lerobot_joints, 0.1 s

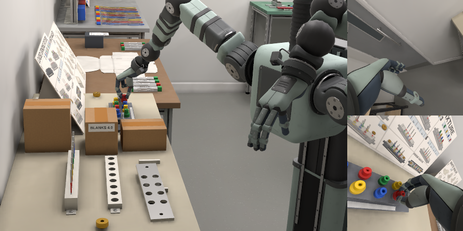R joints 150 48 -78 91 -34 1 -11, 229 -717 65, -1 0 -100, 61 -79 -1, 8, tips 13 29 104, 20 51 105, 6 49 105, -8 35 49. L joints 166 55 44 98 80 -13 -43, 470 380 330, 0 0 -100, -97 -23 0, 81, tips 13 10 103, 18 -89 104, 3 -89 105, -11 -90 102. Torso joints 727. Base. Camera 1155 1148 718, -49 -80 -33, -86 51 4
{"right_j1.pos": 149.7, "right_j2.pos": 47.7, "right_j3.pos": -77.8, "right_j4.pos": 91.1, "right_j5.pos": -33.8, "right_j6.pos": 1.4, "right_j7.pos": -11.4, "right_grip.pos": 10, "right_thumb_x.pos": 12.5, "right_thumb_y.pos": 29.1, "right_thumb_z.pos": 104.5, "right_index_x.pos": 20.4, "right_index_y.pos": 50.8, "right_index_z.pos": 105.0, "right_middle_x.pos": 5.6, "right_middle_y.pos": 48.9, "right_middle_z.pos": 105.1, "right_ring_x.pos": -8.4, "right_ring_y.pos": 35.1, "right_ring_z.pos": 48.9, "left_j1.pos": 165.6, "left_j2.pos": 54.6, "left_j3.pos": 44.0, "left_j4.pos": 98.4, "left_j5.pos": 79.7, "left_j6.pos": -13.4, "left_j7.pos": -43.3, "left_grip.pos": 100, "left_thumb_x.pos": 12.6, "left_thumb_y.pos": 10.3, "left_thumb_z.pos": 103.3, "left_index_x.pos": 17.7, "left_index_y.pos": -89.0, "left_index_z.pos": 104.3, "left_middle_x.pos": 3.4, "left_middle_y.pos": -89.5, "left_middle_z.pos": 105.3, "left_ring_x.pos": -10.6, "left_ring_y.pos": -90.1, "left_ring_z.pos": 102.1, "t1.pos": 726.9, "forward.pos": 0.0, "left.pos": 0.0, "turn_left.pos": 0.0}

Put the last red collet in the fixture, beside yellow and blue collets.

{"right_j1.pos": 148.7, "right_j2.pos": 49.2, "right_j3.pos": -76.4, "right_j4.pos": 90.5, "right_j5.pos": -33.1, "right_j6.pos": 2.6, "right_j7.pos": -11.7, "right_grip.pos": 0, "right_thumb_x.pos": 12.8, "right_thumb_y.pos": 36.3, "right_thumb_z.pos": 102.5, "right_index_x.pos": 19.7, "right_index_y.pos": 47.5, "right_index_z.pos": 104.0, "right_middle_x.pos": 5.4, "right_middle_y.pos": 45.4, "right_middle_z.pos": 103.8, "right_ring_x.pos": -8.4, "right_ring_y.pos": 35.1, "right_ring_z.pos": 48.8, "left_j1.pos": 165.6, "left_j2.pos": 54.6, "left_j3.pos": 44.0, "left_j4.pos": 98.4, "left_j5.pos": 79.7, "left_j6.pos": -13.4, "left_j7.pos": -43.3, "left_grip.pos": 100, "left_thumb_x.pos": 12.6, "left_thumb_y.pos": 10.3, "left_thumb_z.pos": 103.3, "left_index_x.pos": 17.7, "left_index_y.pos": -89.0, "left_index_z.pos": 104.3, "left_middle_x.pos": 3.4, "left_middle_y.pos": -89.5, "left_middle_z.pos": 105.3, "left_ring_x.pos": -10.6, "left_ring_y.pos": -90.1, "left_ring_z.pos": 102.1, "t1.pos": 727.0, "forward.pos": 0.2, "left.pos": -0.2, "turn_left.pos": 0.0}
